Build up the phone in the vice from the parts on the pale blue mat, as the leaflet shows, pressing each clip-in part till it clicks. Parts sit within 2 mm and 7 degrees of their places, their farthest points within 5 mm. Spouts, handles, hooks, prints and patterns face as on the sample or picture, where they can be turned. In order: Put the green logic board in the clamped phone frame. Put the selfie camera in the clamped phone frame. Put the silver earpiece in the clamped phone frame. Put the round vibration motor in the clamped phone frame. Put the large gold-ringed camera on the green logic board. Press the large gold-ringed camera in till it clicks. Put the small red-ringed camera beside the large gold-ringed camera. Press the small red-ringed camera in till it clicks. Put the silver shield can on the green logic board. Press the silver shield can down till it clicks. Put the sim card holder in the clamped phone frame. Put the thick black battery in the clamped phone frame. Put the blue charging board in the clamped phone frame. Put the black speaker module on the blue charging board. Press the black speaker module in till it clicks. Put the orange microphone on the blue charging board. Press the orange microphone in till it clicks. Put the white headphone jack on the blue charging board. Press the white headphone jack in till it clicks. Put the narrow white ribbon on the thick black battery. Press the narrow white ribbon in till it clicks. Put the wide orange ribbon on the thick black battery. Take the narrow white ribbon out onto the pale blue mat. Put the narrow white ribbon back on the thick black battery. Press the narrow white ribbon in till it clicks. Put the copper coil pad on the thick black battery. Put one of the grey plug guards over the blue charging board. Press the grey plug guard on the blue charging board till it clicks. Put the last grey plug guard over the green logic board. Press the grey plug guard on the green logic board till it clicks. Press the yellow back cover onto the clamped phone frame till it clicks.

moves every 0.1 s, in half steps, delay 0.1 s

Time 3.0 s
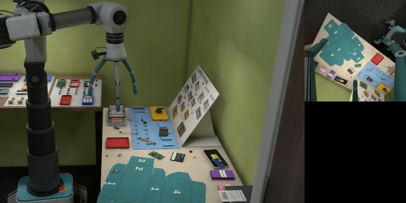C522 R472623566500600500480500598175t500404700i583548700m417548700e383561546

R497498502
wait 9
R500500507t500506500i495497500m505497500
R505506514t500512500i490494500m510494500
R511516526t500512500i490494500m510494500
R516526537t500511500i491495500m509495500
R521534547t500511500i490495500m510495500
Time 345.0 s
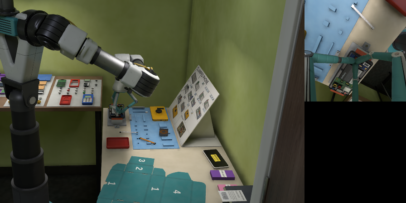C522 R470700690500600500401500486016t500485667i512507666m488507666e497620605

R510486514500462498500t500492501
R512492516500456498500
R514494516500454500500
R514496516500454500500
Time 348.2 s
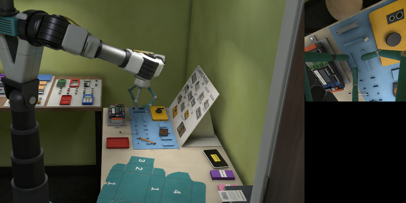C522 R493703713490599497575505434033t500477668i520512668m480512667e496612628

R513504518500454502500
R513506518498454502500
R514506516497454504500
R512506516497454504500
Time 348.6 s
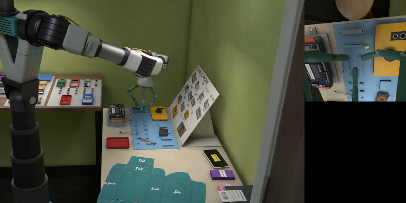C522 R495705717490599493591506458033t500477668i520512668m480512667e493611635

R512506516497454504500
R510508516498454502500
R510512514496454501500
R508514511496456501500
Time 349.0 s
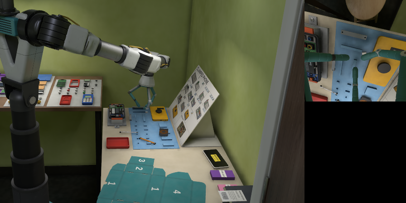C522 R498707719490599488599508486033t500477668i520512668m480512667e489610643

R503516509498470502500
R501516504500484500500
R500512500500494500500
R498506500
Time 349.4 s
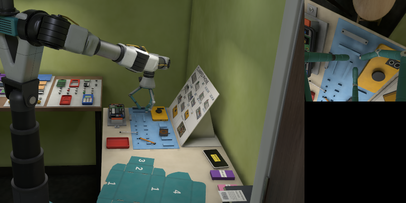C522 R499710720491599485600509499033t500477668i520512668m480512667e486611647

hold
hold
hold
R498502498500496498500
R500508498502492498500
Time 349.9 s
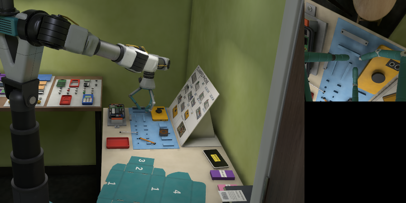C522 R499710720491599485600509500033t500477668i520512668m480512667e486611648

R501512496502490498500
R501512494502488498500
R500508490502488498500
R498504486504488499500
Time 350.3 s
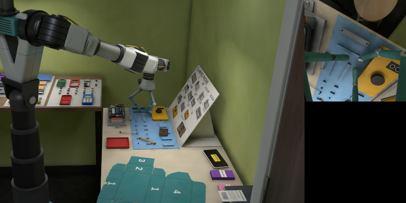C522 R500713720493599486599508506033t500477668i520512668m480512667e486612647

R497502479502488498500
R497500477502490498500
R495498481
R491496480
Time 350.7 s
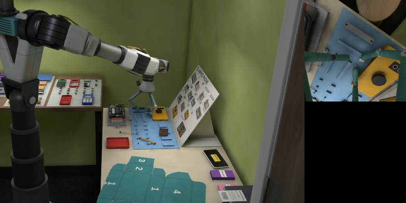C522 R500713717495599487599507513033t500477668i520512668m480512667e489612641

R492496483
R494496485
R496490489500502500500
R494484497502504498500
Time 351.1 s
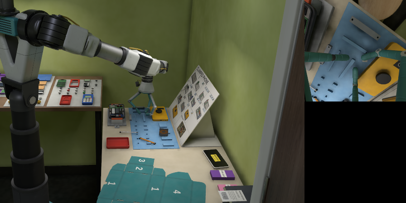C522 R499713714495599488599507514033t500477668i520512668m480512667e491612638

R499482510507506497500
R505484519509506495500
R507488521509506497500
R506492517507506497500
